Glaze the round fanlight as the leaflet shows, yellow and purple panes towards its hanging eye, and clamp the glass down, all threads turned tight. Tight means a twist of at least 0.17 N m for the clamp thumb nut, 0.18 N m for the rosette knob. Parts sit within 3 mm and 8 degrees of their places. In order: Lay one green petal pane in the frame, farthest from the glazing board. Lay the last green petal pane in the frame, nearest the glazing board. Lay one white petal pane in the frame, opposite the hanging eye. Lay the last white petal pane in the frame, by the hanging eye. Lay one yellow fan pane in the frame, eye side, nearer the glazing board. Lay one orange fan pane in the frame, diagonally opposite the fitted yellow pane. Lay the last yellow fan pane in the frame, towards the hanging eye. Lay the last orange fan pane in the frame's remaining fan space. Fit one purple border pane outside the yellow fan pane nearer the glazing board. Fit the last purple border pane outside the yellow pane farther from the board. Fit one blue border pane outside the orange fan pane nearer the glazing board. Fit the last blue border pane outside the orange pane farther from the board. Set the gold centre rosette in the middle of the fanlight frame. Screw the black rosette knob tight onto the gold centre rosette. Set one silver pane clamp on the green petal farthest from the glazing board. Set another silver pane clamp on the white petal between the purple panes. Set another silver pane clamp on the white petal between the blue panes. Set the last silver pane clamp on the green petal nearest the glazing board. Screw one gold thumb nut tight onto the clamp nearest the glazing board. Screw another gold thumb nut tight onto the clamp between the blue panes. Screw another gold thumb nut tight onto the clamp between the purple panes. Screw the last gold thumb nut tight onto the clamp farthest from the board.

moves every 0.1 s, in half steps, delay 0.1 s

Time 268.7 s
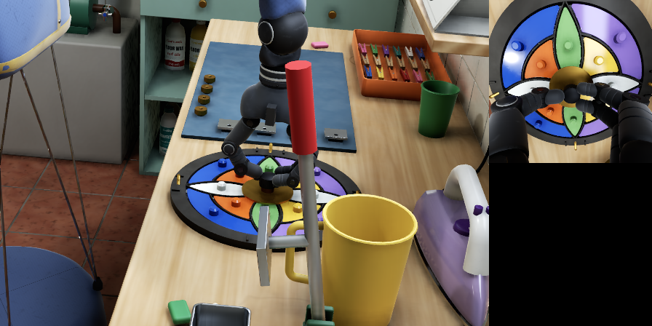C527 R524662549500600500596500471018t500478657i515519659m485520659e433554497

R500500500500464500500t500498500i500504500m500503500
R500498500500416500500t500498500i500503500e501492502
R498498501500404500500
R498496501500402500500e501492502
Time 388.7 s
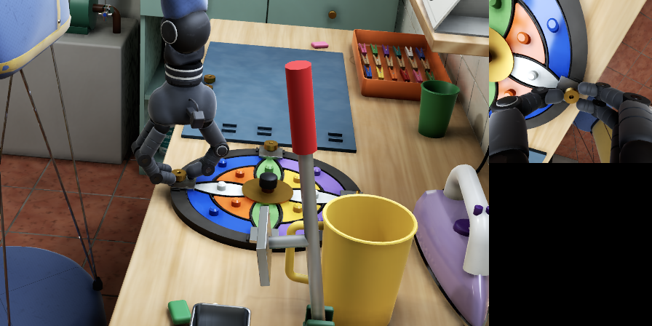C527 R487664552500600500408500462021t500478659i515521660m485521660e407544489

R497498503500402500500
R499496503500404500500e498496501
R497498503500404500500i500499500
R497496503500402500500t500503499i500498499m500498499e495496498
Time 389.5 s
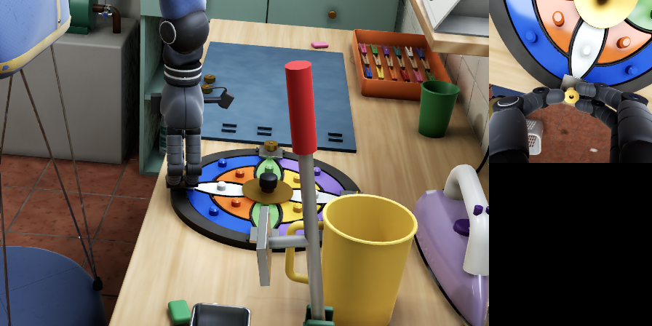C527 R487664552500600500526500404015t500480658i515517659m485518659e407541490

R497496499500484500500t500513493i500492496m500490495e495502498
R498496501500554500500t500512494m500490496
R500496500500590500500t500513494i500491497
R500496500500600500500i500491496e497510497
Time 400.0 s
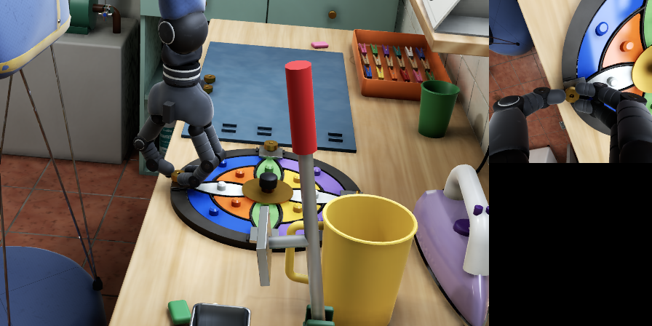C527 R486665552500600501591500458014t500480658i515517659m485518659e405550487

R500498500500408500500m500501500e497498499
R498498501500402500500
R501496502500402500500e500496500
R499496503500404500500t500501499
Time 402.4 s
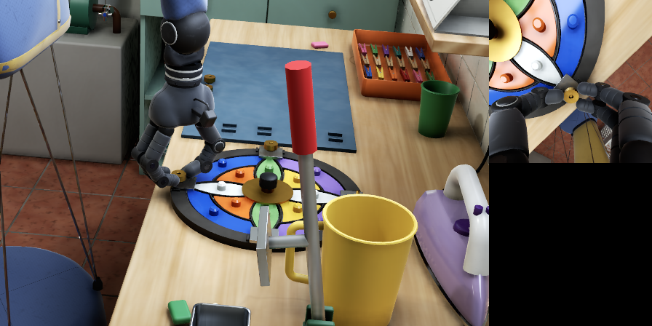C527 R487665552500600500421500439020t500478658i515520660m485521660e407543490

R497498503502402499500
R497498503502404499500t500502500i500499500m500499500e496494502
R496498502500402500500t500503499i500498499m500498499
R499496503500402500500t500505498i500496499m500496499
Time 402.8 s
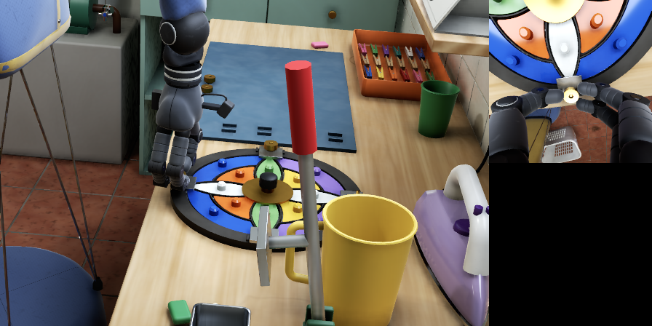C527 R487665552500600500482500402019t500478658i515520660m485520660e407542490

R496496502500404500500t500509496i500493497m500494497e495500498
R496496500500402500500t500513493i500491495m500491495
R497496499500424500500i500492496m500492496
R498498501500462500500t500512494i500491496m500491496
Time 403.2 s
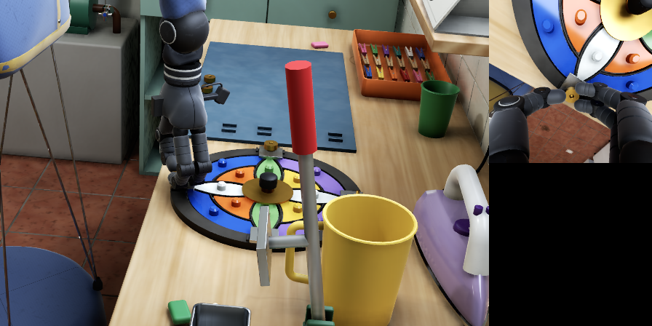C527 R486665552500600500549500413013t500481657i515516658m485517658e407540490

hold
hold
hold
R500498500500540500500e494504496
R500498500500580500500
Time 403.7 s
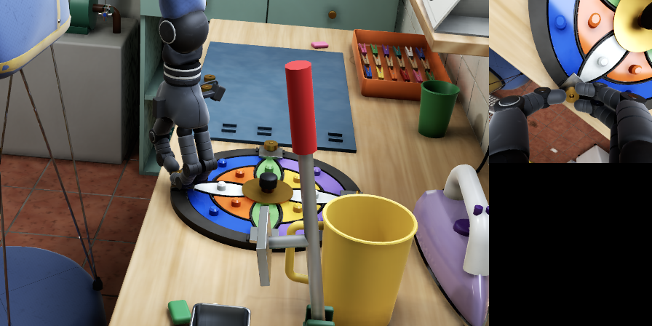C527 R486665552500600500557500418012t500482658i515516659m485517659e407540490

R500498500500598500500e493510494
R500498500500600500500
R500498500500600500500e493510494
R500498500500600500500
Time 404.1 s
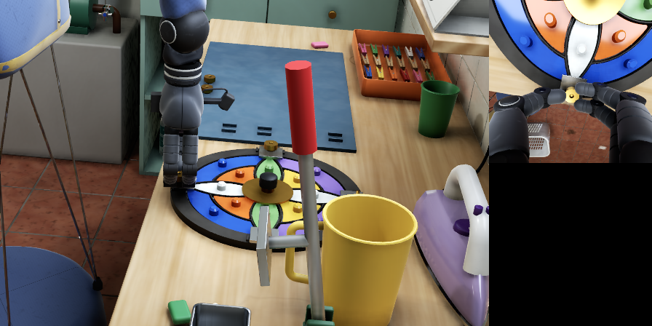C527 R487665552500600500498500400012t500482658i515516659m485517659e407541490

R500498500500600500500e493510494
R500498500500600500500t500510494i500492496m500492496
R500498500500600500500e493510494
R498498501500600500500
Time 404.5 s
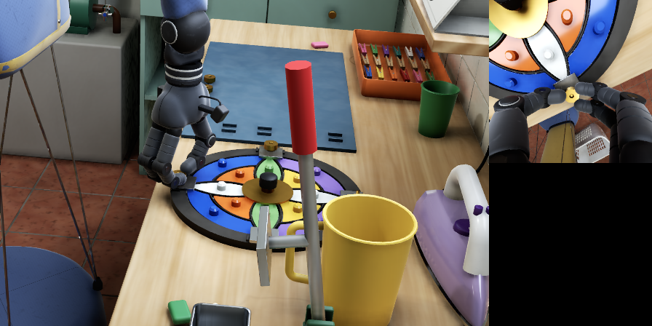C527 R487665552500600500432500426012t500482658i515516659m485517659e407542490

R498498501499600498500e494512496
R498498501499598498500t500510495
R498498501500600500500e494508496
R498498501500600500500
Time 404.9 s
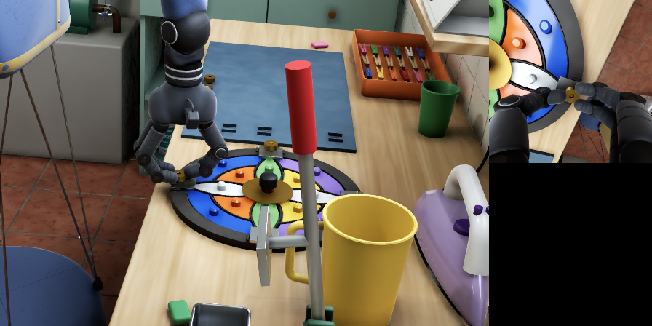C527 R487665552500600500401500489012t500482658i515516659m485517659e407544489

R498498501498598501500
R498498501498596501500e496510495
R498498501499596498500
R498498501499598498500e491510495
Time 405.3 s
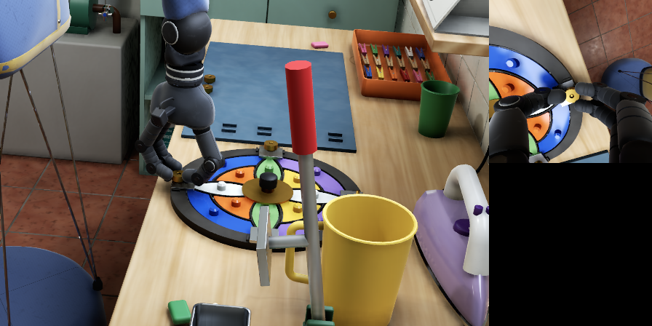C527 R487665551499600500418499558012t500482658i515516659m485517659e407545489

R496498502500598500500
R498498501498598501500
R499498503498598501500e499508498
R499498503497598499500
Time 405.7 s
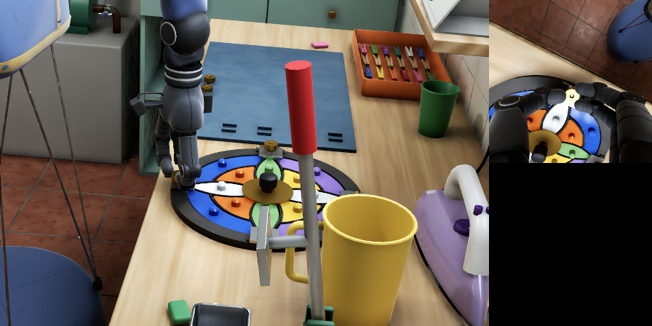C527 R487665551500600500477499597012t500482658i515516659m485517659e406547488

R499498503497598499500e497506497
R499498503500596500500
R499498503500598500500e497506499
R499498503498598501500
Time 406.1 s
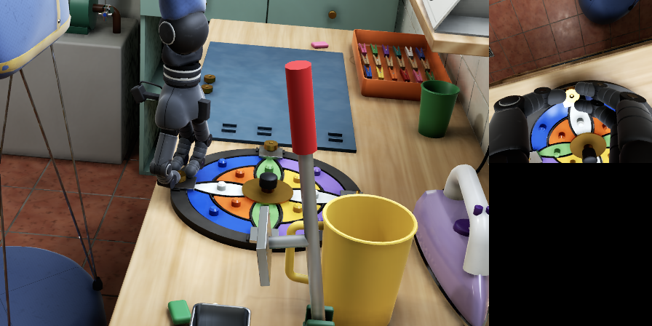C527 R486665551500600500547500588012t500482658i515516659m485517659e405548488

R499498503498596501500
R501498502500598500500e497506499
R501498502500598500500
R501498502498598501500t500507497i500494497m500494498
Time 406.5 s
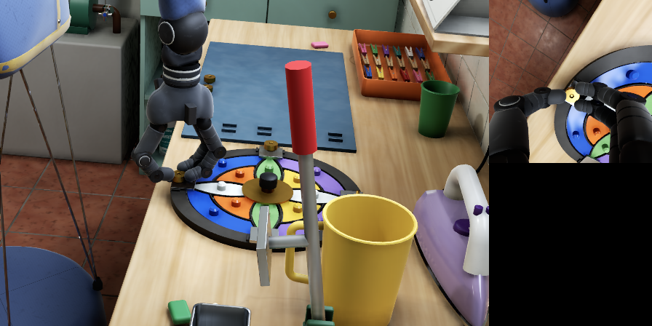C527 R486665552500600501593500536012t500482658i515516659m485517659e405549488

R501498502498596501500t500502499i500498499m500498499e502508499
R501498502500598500500t500499500i500501500m500501500
R501498502500554500500t500498500i500502500m500503500
R500498500500478500500t500498500i500504500e497500499
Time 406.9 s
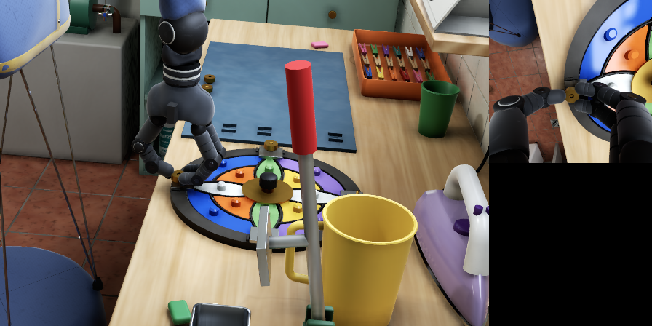C527 R486665552500600500594500466013t500480658i515516659m485517659e405550487

R500498500500422500500i500503500
R498496501500404500500e498496501
R498496501500402500500t500500499
R500496500500402500500
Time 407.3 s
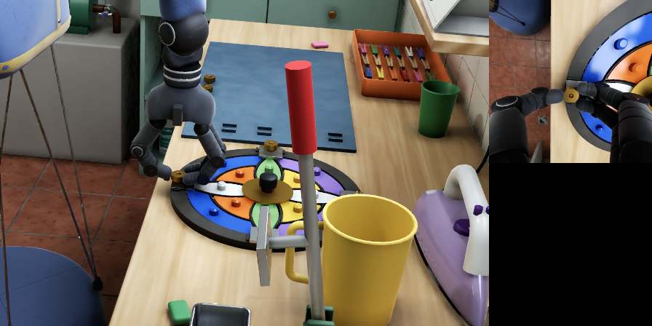C527 R486665551500600500600500504019t500478658i515519659m485520659e405549488

R498498501500402500500e501498502
R499498503500404500500
R499496503500404500500t500499501i500501501e497498499
R501496502500402500500m500501501e497496499
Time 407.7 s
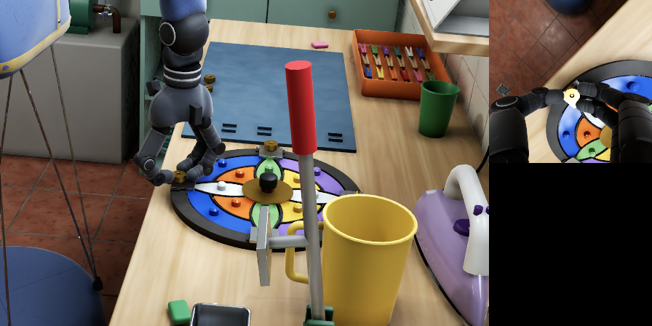C527 R486665551500600500573500568019t500478657i515520659m485520659e406549488

R501496502500402500500
R501496502500402500500e497496499
R499498503500404500500
R499498503500404500500i500501500e497496499
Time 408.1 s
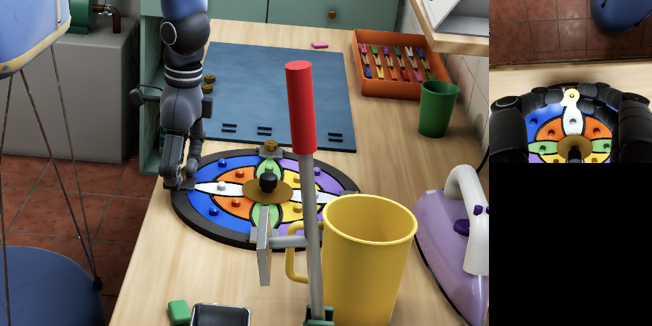C527 R487665551500600500509500600020t500477658i515520660m485521660e406547488

R499498503500404500500
R499496503500404500500e497496499
R499496503500402500500
R502496504500404500500e497496499
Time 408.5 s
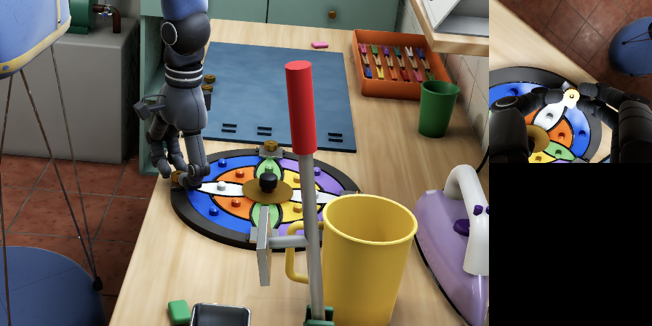C527 R487665551500600500442500581021t500477658i515521660m485521660e407546489

R500498504500402500500
R499496503502402499500e496498500
R497496503502402499500
R499496503500402500500e497496499
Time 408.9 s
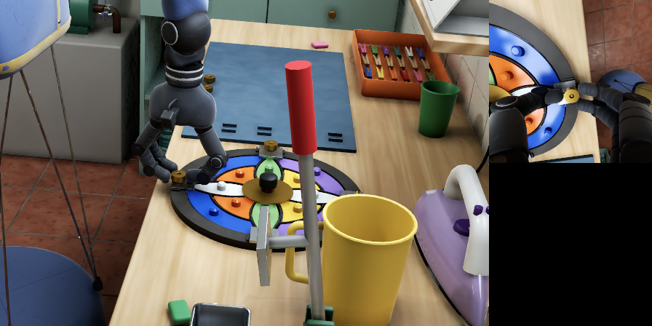C527 R487665551500600500403500523021t500477658i515521660m485521660e407545489

R497498503500402500500
R500498504500404500500e497496499
R497498503500404500500
R497496503499404498500e496496500
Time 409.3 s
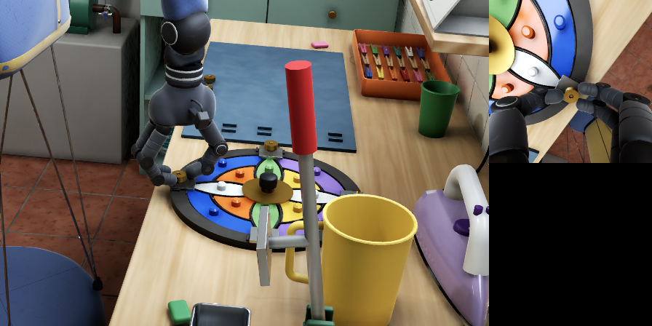C527 R487665552500600500412500453021t500477658i515521660m485521660e407543490

R497496503502402499500
R497496503502404499500t500501500e496498500
R497498503500404500500t500503499i500498499m500498499
R497498503500402500500t500504499i500497499m500497499e498496501
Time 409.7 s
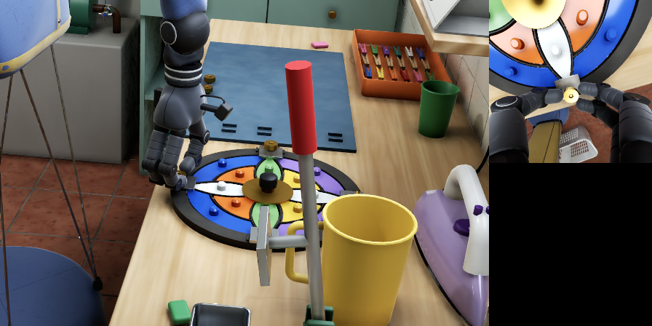C527 R487665552500600500464500407021t500477659i515521660m485521660e407542490

R496498502500404500500t500507497i500494498m500494498
R498496501500402500500t500510494i500492496m500492496e495498498
R497496499500416500500t500512494i500491496m500491496
R500496500500484500500t500511494
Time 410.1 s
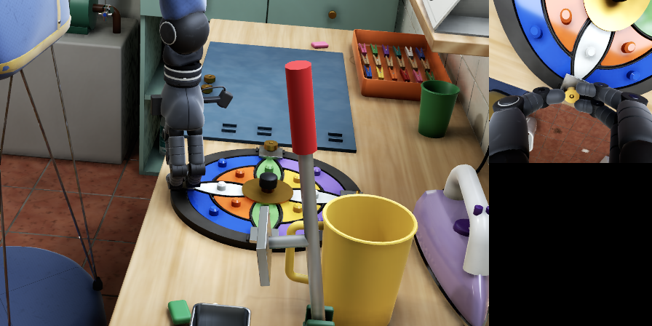C527 R486665552500600500535500406013t500481657i515517658m485517659e407541490

R500496500500556500500t500512495i500492497m500491496e494506496
R500496500500592500500t500512494m500490495
R500496500500600500500i500491496e494510496
R500498500500604500500
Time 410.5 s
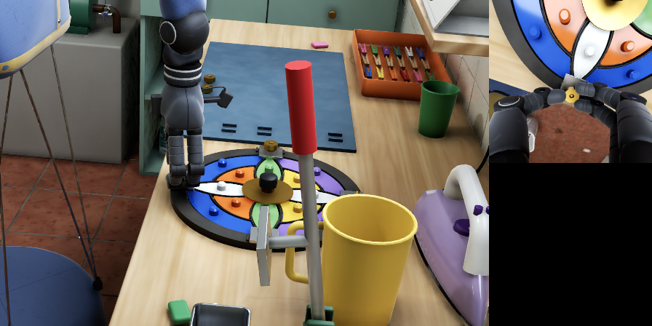C527 R487665552500600500516500401012t500482657i515516659m485517659e407541490

R500498500500602500500e497510497
R500498500500602500500
R500498500498604501500
R499498498498602501500e496510495
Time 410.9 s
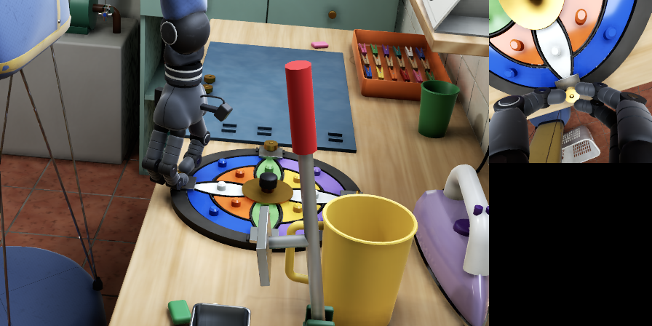C527 R487665552500600500445500416012t500482657i515516659m485517659e407542490

R500496500499602498500
R497496499499600498500e491510495
R497496499500600500500
R497498499500600500500e497506499
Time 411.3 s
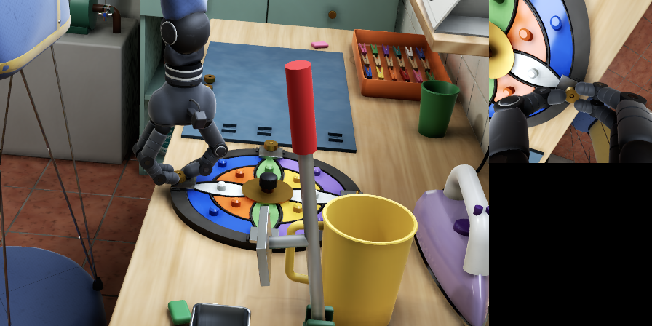C527 R487665552500600500403500475012t500482658i515516659m485517659e407544489

R498496501500602500500
R498496501500600500500
R498496501498600501500e495514494
R496496502498600501500e497506497
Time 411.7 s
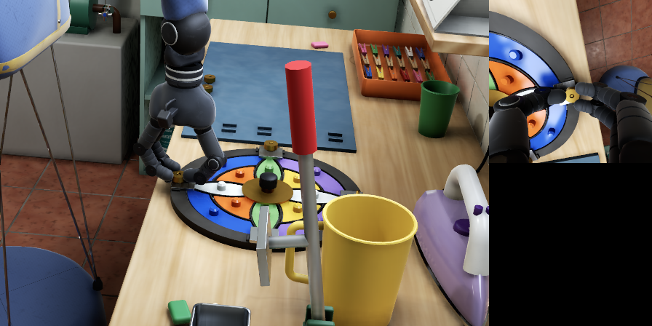C527 R487665551500600500411500546012t500482658i515516659m485517660e407545489

R496496502497598499500
R496496502499598498500e492508497
R496496502500600500500
R496496502500600500500
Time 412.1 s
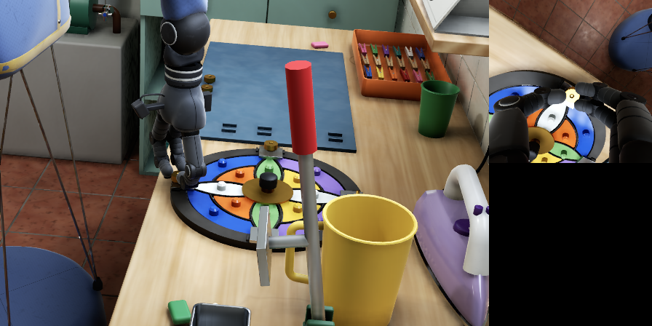C527 R487665551500600500465500594012t500482658i515516659m485517660e406546489

R499496503498598501500e498512496
R499496503498598501500e499504498
R499496503498600501500
R499496503498598501500e499508498
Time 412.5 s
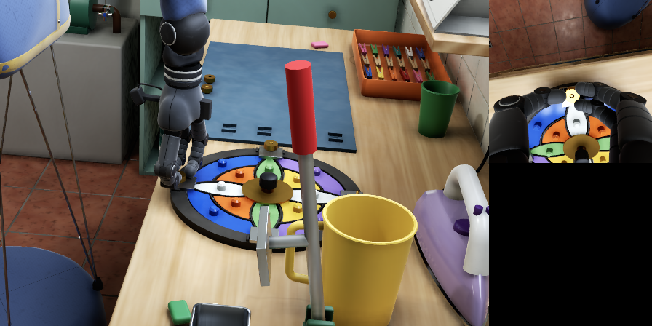C527 R486665551499600500537500593012t500482658i515516659m485517660e406548488

R499496503500598500500
R499496503499598498500e496504500
R499496503497598499500
R501496502498586501500
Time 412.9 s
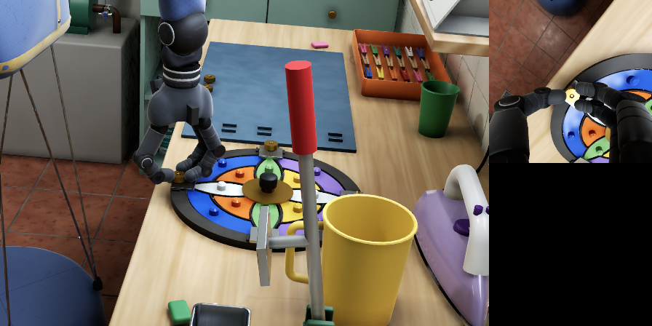C527 R486665552500600501589500545012t500482658i515516659m485518660e405549488

R501496502500554500500t500511494m500488493
R502496499500520500500
R502496499
hold
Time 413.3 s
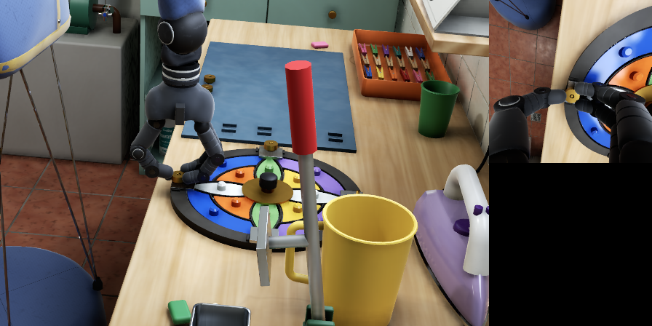C527 R486665552500600500600500506012t500482658i515515659m485518660e405550488

hold
R502496499500540500500e495500498
R502496499500580500500
R502496499498576501500
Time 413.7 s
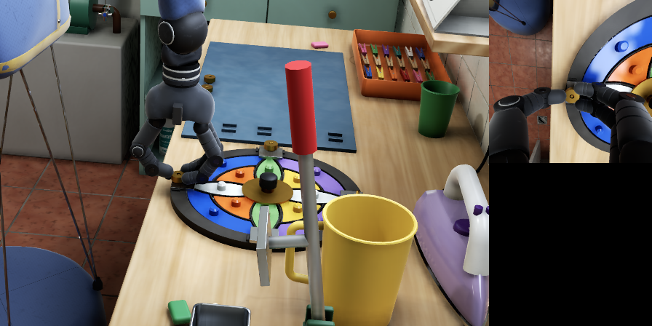C527 R486665552500600501599500488012t500482658i515514659m485519660e405550488

R501498497500540500500i500495497m500486493
R499498498500512500500
hold
R498498496
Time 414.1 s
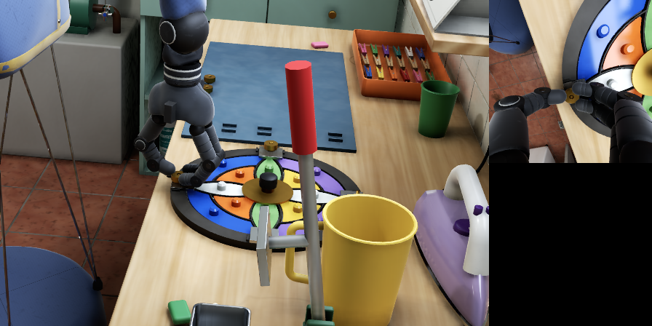C527 R486665552500600500593500463011t500482657i515511658m485519660e406550488

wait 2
Rt500506498i500499499m500493497
Rt500499500i500499500m500499500
Rt500498500i500502500m500501500
Rt500497500i500503500m500503500
Rt500496500i500505500m500505500
Ri500505500m500505500
Rt500497500i500506501m500502500
